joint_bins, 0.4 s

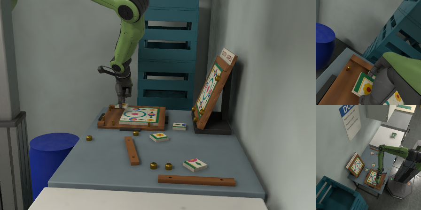R joints -52 63 104 -21 73, 259 -442 899, -2 1 -100, 98 -20 -2, 30, tips 14 16 124, 14 77 125, 6 46 63, -10 43 56. Torso joints 883. Base. Camera -1100 -438 1283, 95 -11 -27, -11 -99 3

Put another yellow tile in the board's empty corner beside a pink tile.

128 128 128 127 129 40 129 128 129 128 128 128 128 128 128 128 128 128 128 128 128 140
